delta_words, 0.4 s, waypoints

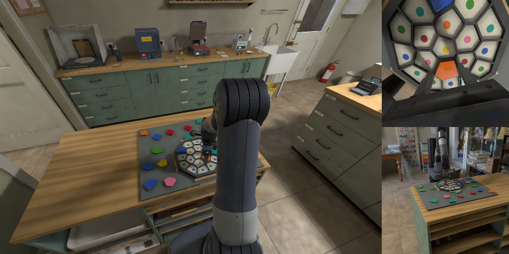R 83 639 483, 0 100 1, 15 -1 99, 62. Base. Camera 1532, 0 66 75, 100 0 0

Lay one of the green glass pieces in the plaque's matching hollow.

R right 2 up 12 close 6 B500500500
